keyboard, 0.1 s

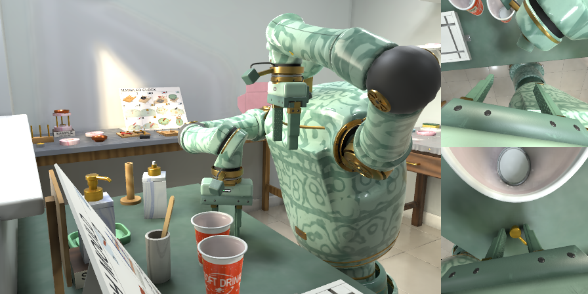R 11 355 762, -2 100 1, -100 -2 4, 37. L 136 142 760, 0 100 0, -17 0 99, 84. Base. Camera 1171, 0 20 98, 100 0 0

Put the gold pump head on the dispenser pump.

R> x37
